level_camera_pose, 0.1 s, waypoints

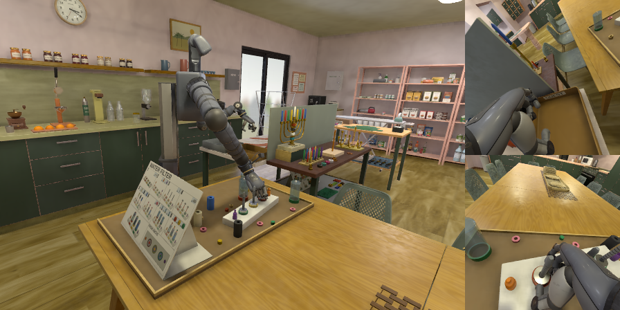R 174 535 1164, 35 91 24, 35 11 -93, 28, tips 16 17 107, 16 77 108, 6 44 74, -10 41 64, -22 40 58. L 137 343 1908, 0 100 0, -92 0 38, 28, tips 16 -17 107, 16 -77 108, 6 -44 74, -10 -41 66, -21 -39 59. Base. Camera 1361, 1 27 96, 100 -3 0
R543634541535591524535511407028t500500500i500500500m500500500r500500500l500500500 L534586727500600500408500538028t500500500i500500500m500500500r500500500l500500500 B500500500

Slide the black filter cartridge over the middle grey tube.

R543617541535591524535511407028r499499502l501499501 Lt500499500i500501500l499500500
